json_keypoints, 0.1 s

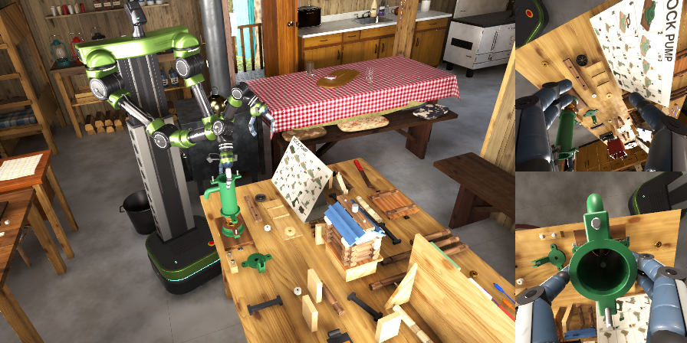R 700 26 309, -7 -11 -99, -94 34 3, 66, tips 0 -41 145, 12 42 147, -12 42 147. L 525 371 373, 28 0 -96, 70 69 20, 82, tips 0 50 145, 12 -49 146, -12 -49 147. Base. Camera 1888 -594 1190, -70 47 -54, 59 81 -7
{"right": {"points": [708.1, 39.3, 428.0, 740.1, 11.6, 307.8, 659.1, 40.6, 310.3], "thumb": [0.0, -41.4, 144.7], "index": [11.5, 41.8, 147.2], "middle": [-11.5, 41.9, 146.6]}, "left": {"points": [490.6, 371.2, 487.8, 560.1, 405.8, 383.0, 489.1, 335.6, 362.4], "thumb": [0.0, 50.0, 145.3], "index": [11.5, -48.8, 146.4], "middle": [-11.5, -49.2, 146.7]}, "base": [0.0, 0.0, 0.000]}

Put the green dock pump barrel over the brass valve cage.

{"right": {"points": [707.3, 40.9, 428.0, 732.3, 15.1, 308.1, 665.5, 39.0, 310.1], "thumb": [0.0, -14.1, 138.8], "index": [11.5, 16.9, 142.3], "middle": [-11.5, 19.0, 142.9]}, "left": {"points": [489.3, 370.9, 488.4, 559.1, 405.7, 383.9, 487.9, 335.3, 362.9], "thumb": [0.0, 50.2, 145.3], "index": [11.5, -49.0, 146.4], "middle": [-11.5, -49.6, 146.6]}}
